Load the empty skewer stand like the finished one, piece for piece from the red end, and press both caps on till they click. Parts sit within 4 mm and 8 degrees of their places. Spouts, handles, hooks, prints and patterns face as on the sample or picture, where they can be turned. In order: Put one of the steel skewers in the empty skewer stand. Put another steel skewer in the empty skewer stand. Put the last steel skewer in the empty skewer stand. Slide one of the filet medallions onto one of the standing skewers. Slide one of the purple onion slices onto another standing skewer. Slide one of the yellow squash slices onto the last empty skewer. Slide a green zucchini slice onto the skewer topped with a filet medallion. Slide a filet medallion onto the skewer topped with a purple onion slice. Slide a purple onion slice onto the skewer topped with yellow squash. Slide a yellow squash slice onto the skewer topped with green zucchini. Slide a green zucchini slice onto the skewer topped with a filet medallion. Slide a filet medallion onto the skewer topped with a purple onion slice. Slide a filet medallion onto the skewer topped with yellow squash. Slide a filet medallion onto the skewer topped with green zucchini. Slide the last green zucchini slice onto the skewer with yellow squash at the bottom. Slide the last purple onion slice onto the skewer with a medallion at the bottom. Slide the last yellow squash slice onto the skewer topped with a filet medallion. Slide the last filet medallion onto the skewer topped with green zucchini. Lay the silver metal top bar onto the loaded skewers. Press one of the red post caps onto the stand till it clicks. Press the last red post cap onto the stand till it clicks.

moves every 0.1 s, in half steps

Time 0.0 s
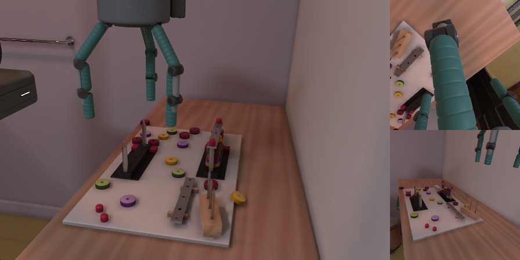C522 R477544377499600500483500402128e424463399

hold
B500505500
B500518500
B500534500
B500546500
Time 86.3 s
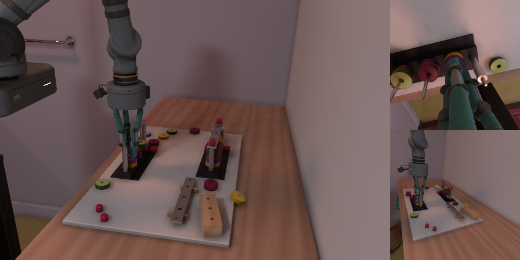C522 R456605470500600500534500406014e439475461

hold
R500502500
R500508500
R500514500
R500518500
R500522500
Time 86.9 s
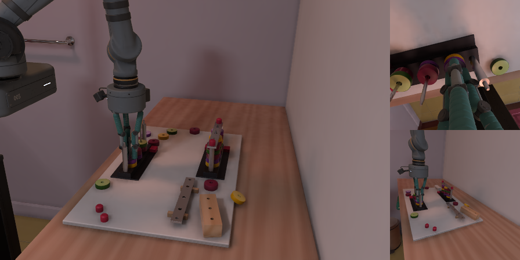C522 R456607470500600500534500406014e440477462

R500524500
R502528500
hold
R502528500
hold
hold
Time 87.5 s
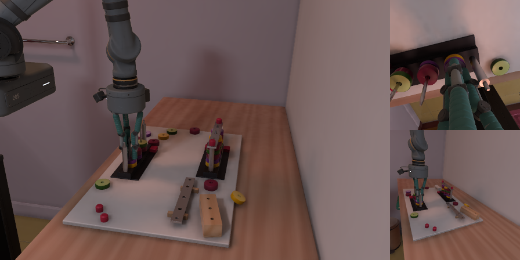C522 R456608470501600500534500406014e441478462

R502514500
R502500500
R500484500
R500466500
R498438500
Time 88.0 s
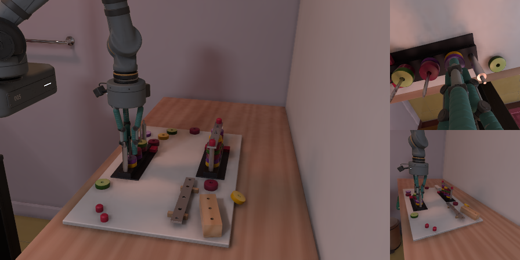C522 R456603470500600500534500406014e438474460

R500414502
R500404502
R502408508500500502506
R510430537
R520458571500500502511
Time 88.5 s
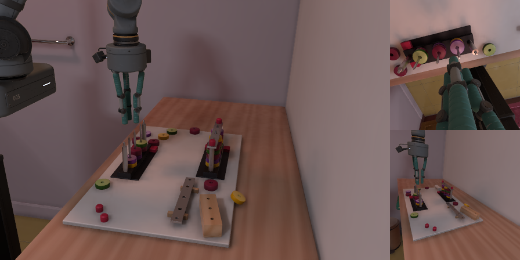C522 R457581473500600501534500406020e424461454

R527482593
R532498602498500500510
R530504603
R528504601500500500511
R530508601
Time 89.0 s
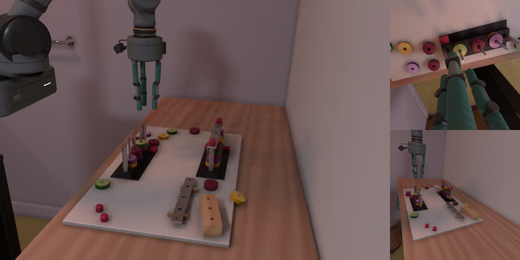C522 R465580501499600499534499406040e432465471

R530518599502500500508
R527536593
R525554583502500498504e534552568
R522570571e534560564
R517578561502498498503e531562560
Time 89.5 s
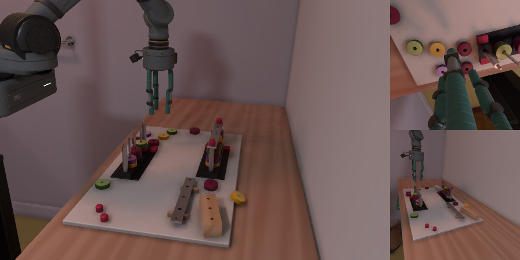C522 R472593524499600499534499406049e442478491

R515580549
R512574537502500498500
R507556520
R502536506
R502516500
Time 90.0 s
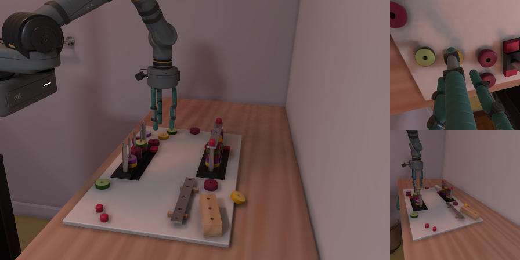C522 R474608531499600499534499406051e447490502

hold
hold
hold
R502514500
R506528500
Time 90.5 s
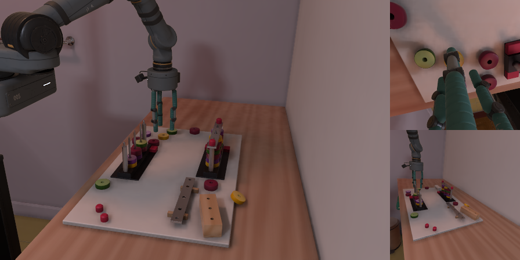C522 R474610531500600500534500406051e448491502

R506536500
R502538500
R500528500
R500514502
R500506500
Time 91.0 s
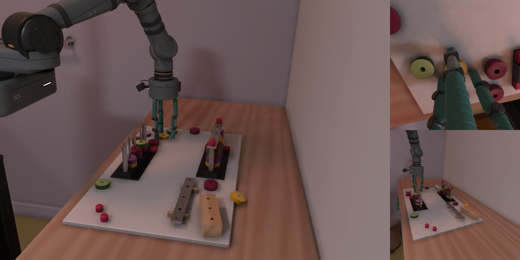C522 R475617531500600500534500406051e450497504

hold
hold
R500498500500500500481
hold
hold
hold
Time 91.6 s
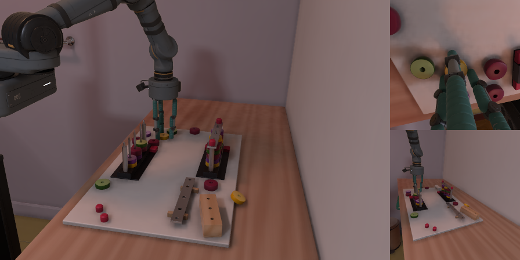C522 R475617531500600500534500406041e450497504

hold
hold
R500498500500500500494
R500486498
R498470494
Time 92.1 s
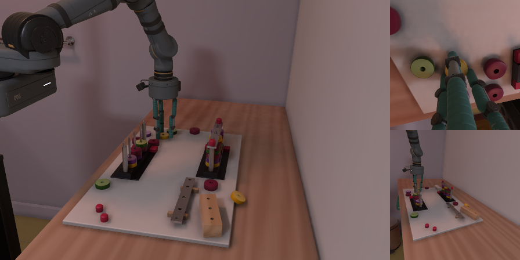C522 R475616531500600500534500406037e450496504

R495448482
R490432466
R485424453
R483424441
R482426437
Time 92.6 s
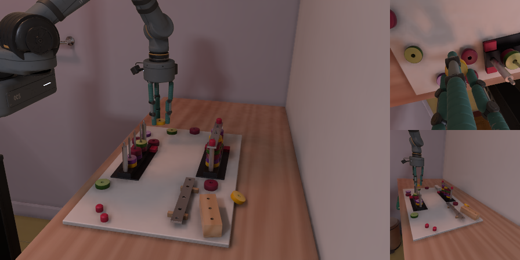C522 R472598521501600500534500406037e444481492

R482432435
R480448427
R475468417
R477484419
R480492429
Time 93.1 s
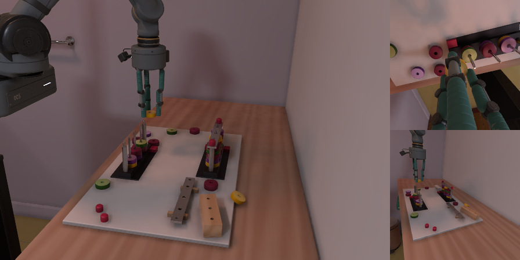C522 R466586501500600500534500406037e436469474

R485498449
R490500470
R497500488
R500500496
hold
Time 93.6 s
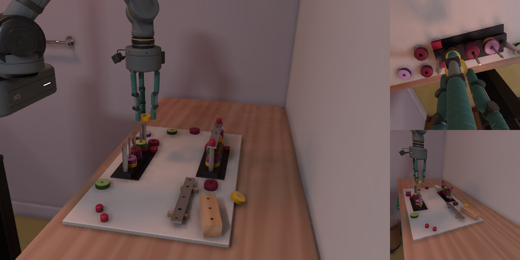C522 R464586493500600500534500406037e434467469

hold
R490506505
R480514509
R480520509
R488524507
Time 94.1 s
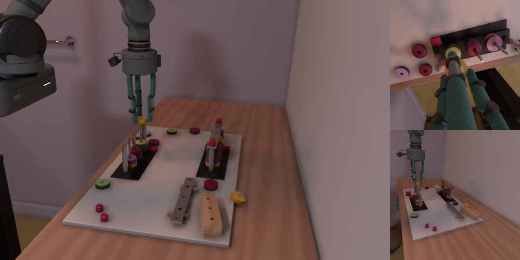C522 R461589495500600499534500406037e433468471

R494530502
R496536498
R498548496
R498572496500500500500
R502574498
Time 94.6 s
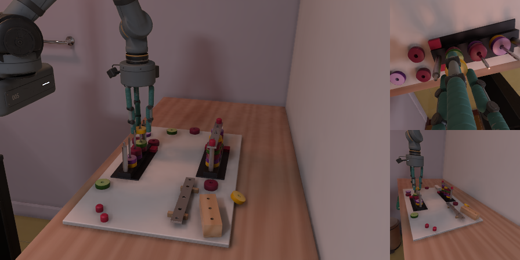C522 R460598495501600500534500406037e437473475

R502562496
R498552496
R498542496
R500534498
hold
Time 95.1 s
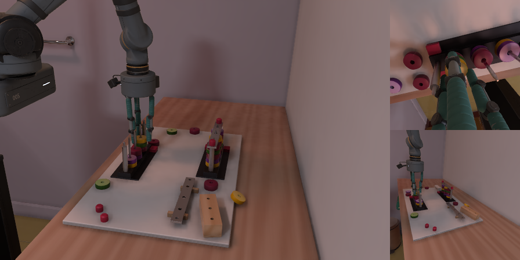C522 R460605495501600501534500406037e441478478

hold
hold
R500524496498500502490
R500528496
hold
hold
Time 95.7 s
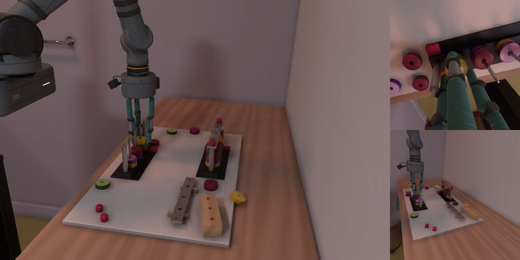C522 R460605495500600500534500406036e441478478

hold
hold
R500512498
R500504498500500500510
R500502498500500500505
hold
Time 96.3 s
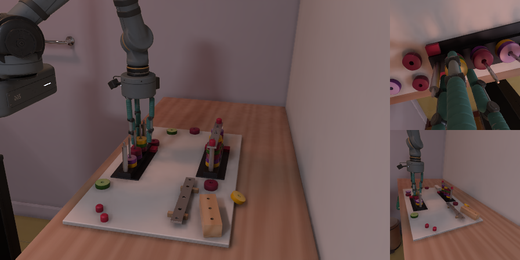C522 R460605495500600500534500406040e441478478

R500500498
R502496500
R502480500
R500460500
R498432500e466458472
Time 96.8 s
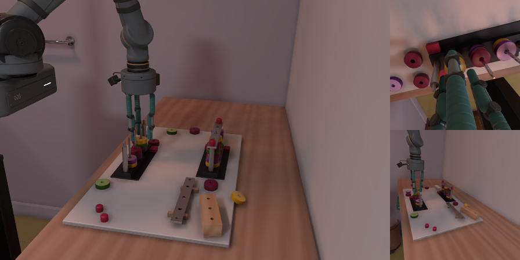C522 R460602494500600500534500406041e439475476

R500414506500500502503e462454468
R514426535e475472489
R528454567498500502504
R537488590
R542516602
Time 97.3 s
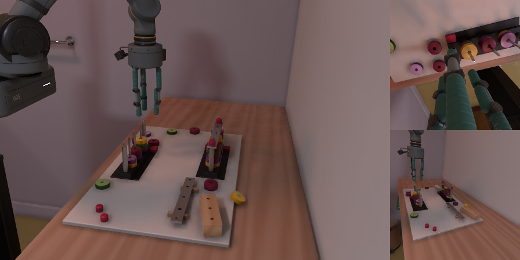C522 R465586506499600500534500406046e435470478

R542536600
R539548592502500498503
R537558588
R537562586
R534562580
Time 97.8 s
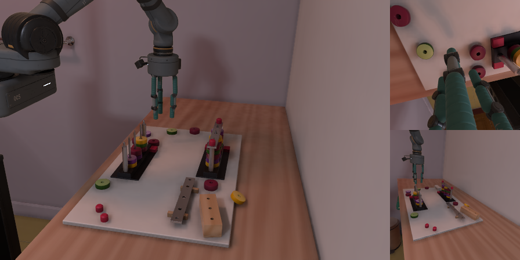C522 R474597529499600499534500406049e446485499

R530556570
R523540551
R514524531502500498503
R507512516
hold
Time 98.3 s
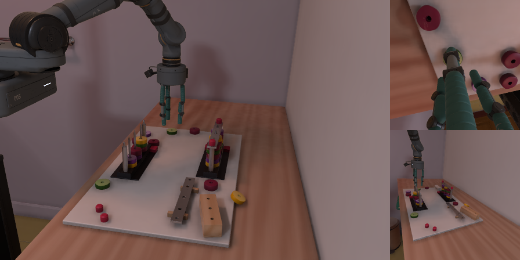C522 R480608543499600500534500406052e451496510

hold
hold
hold
hold
R504514500
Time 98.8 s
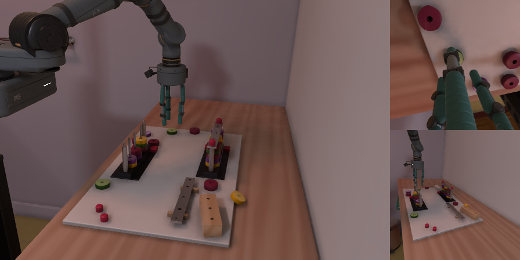C522 R481608543500600500534500406052e451496510

R506528500
R506538500
R504538500
R502528500
R500516500
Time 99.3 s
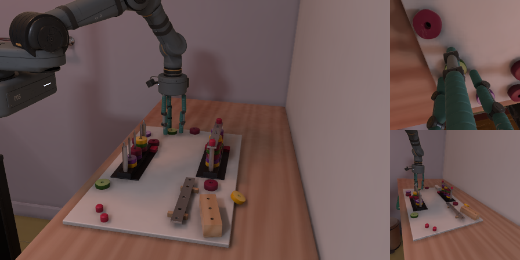C522 R482616543500600500534500406052e453502512

hold
R500502500
hold
R500500500500500500480
hold
hold
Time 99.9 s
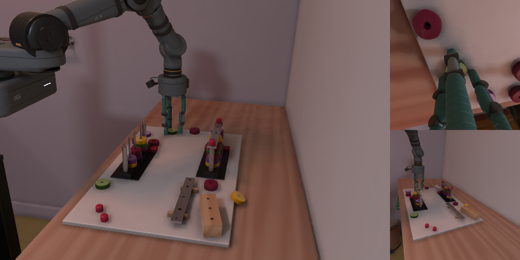C522 R482617543500600500534500406046e453503512

hold
hold
hold
hold
R500500500500500500494
R500498500
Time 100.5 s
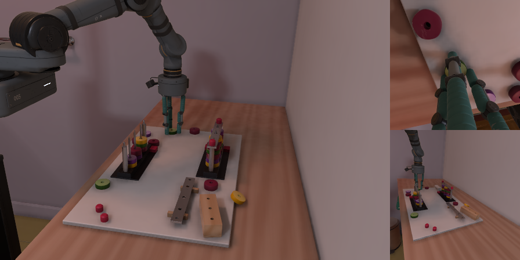C522 R482617543500600500534500406036e453503512

R500482496
R497464488
R488444465
R481434439
R475432419
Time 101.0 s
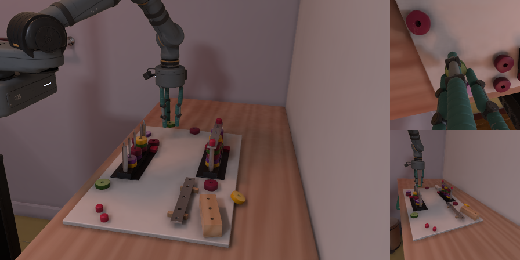C522 R480608538501600500534500406035e450492504

R473436411
R471440409498500502500
R471442409
R471446407
R471454403
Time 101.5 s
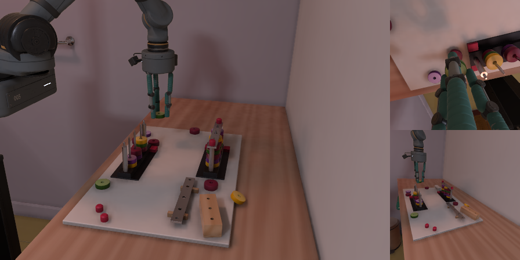C522 R473591514501600501534501406035e441474483

R470472397
R468488396
R470496401
R473496411
R480496437
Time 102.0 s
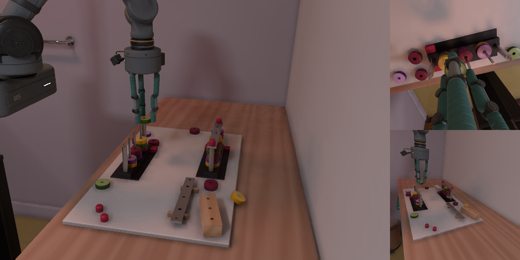C522 R464586485500600501534501406035e433466464

R488498461
R495500482
hold
hold
hold
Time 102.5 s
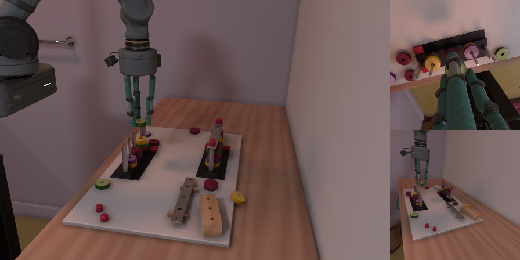C522 R462585480500600500534500406035e431465461

R488508505
R476516509
R478520507
R486524505e502512506
R492530502
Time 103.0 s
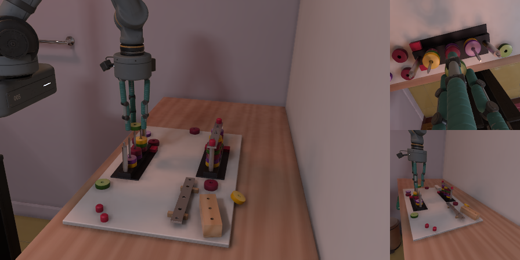C522 R458590482500600500534500406035e431467463

R498534502
R500548500
R500568500
R502568498
R502558498
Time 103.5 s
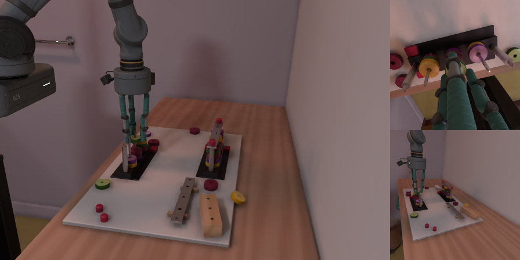C522 R458599482500600500534500406035e437473467

R500546498
R498536498
R500526498
R500520498
hold
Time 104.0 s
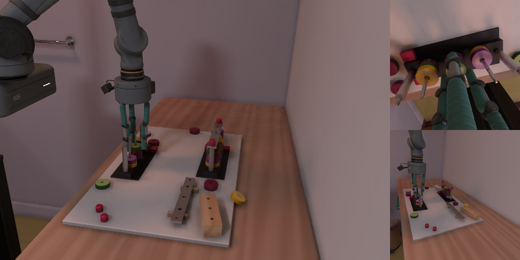C522 R458605482500600500534500406035e440477469

hold
R500508498
R500502498500500500510
R500502498498500500507
hold
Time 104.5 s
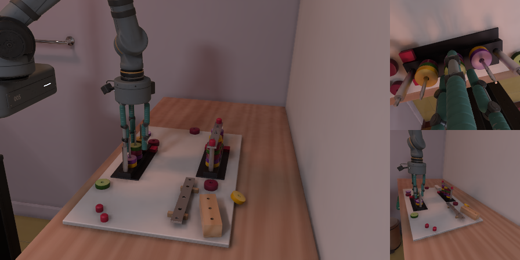C522 R458606482500600500534500406042e440477469

R500500500500500500500
R500496502
R500482500
R500462500
R502436504
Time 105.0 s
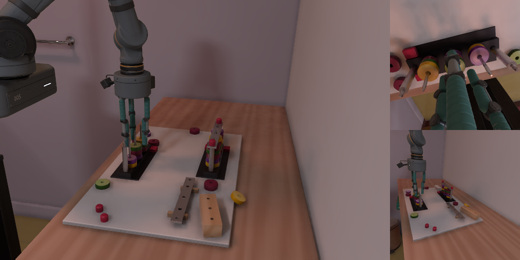C522 R458600482500600500534500406042e438474468

R507416512
R524428535
R539454558500500502503
R552482577
R561498587
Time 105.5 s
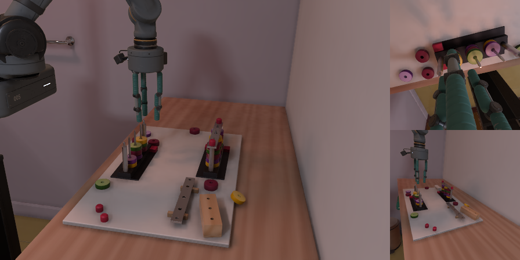C522 R467586495499600500534500406045e435468469

R559518587
R557532585
R559540583
R559540583500500498503
R559540583
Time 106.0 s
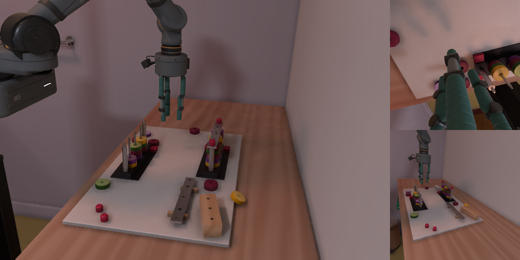C522 R483595518498600499534500406046e448481488

R557540583502498496504
R557542583
R557542581502500498500
R554538575
R548534567
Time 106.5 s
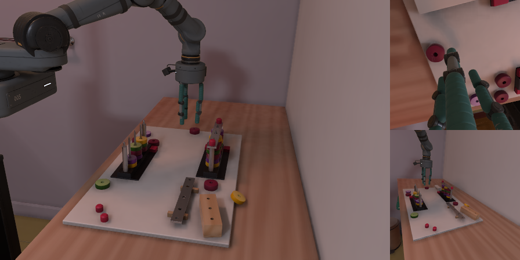C522 R498605539498600499534500406049e459499506

R535524550
R524514531
R513506513
hold
hold
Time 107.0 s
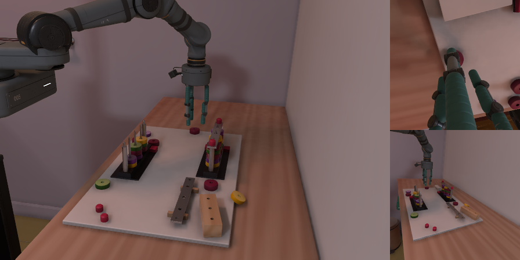C522 R502608545500600500534500406049e461507512

hold
R504514500
R506528498
R506538498
R504538500
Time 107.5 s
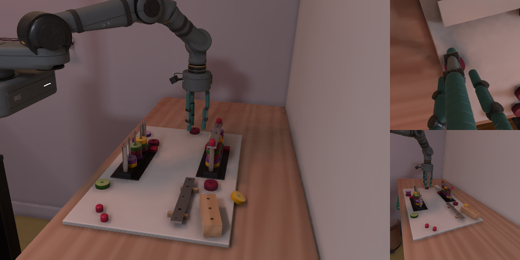C522 R503613544500600500534500406049e462511513

R500528500
R498516500
R500506500
hold
hold
R500500500500500500479
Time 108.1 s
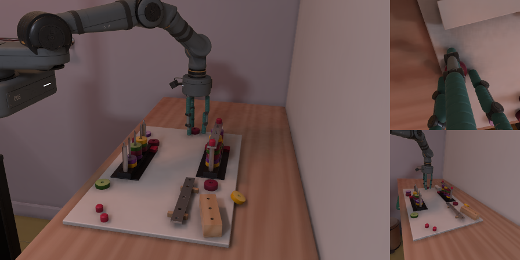C522 R503617544500600500534500406049e463514513

hold
hold
hold
hold
hold
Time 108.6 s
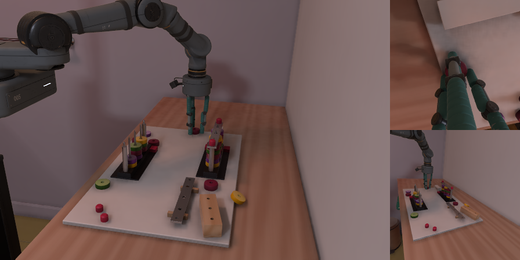C522 R503617544500600500534500406036e463514513

hold
R500500500500500500490
R500498500
R498484498
R493468490
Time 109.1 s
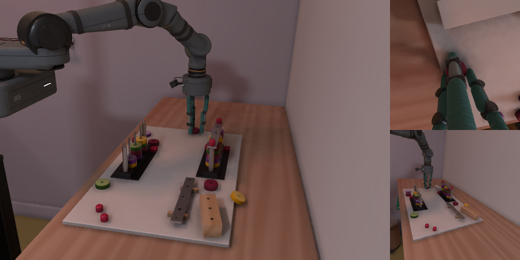C522 R503616544500600500534500406034e462512513

R480456465
R466454436500500500504e481430443
R457458418e476428431
R451464411e474436429
R451470411e474438433
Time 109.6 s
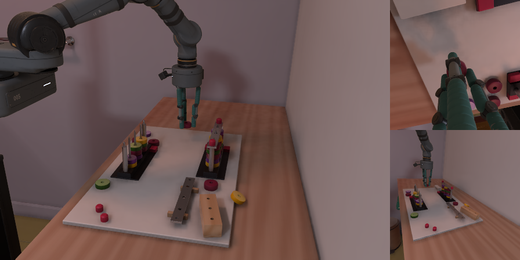C522 R495606530501600501534500406033e457495498

R451470413e470442434
R451470413
R449470411
R449468409
R451470411
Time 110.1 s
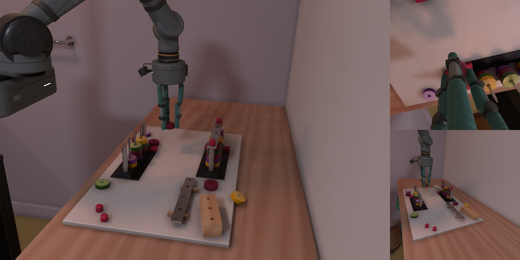C522 R480596504501600501534500406033e447479480

R451470413
R451470413
R453470410
R453472412
R455478418
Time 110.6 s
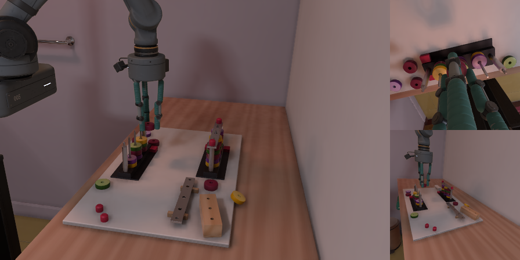C522 R468589482501600501534501406033e435468461

R460484428
R471488448
R482494469
R493498486
hold
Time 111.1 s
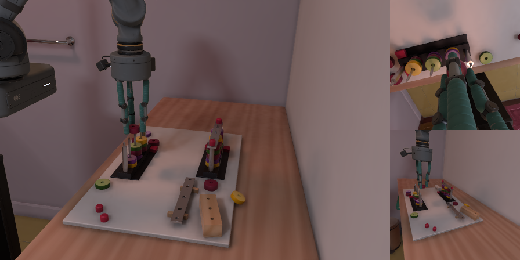C522 R460586468500600501534501406033e428464452

hold
hold
R488508507
R479516513
R481522511
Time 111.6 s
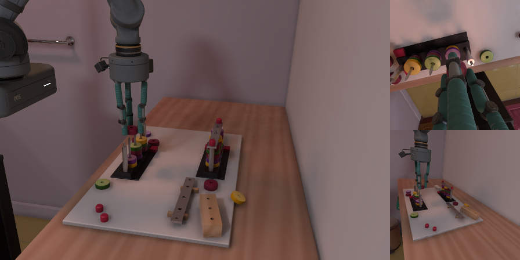C522 R458587469500600500534500406033e428464454

R488526507
R494534500
R498542498
R498554498
R498564498
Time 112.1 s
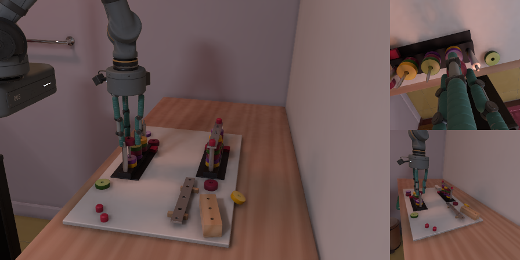C522 R456596470500600500535500406033e435470458

R500556498
R500544498
R500532500
R500524500e510522505
R500522500e506516504
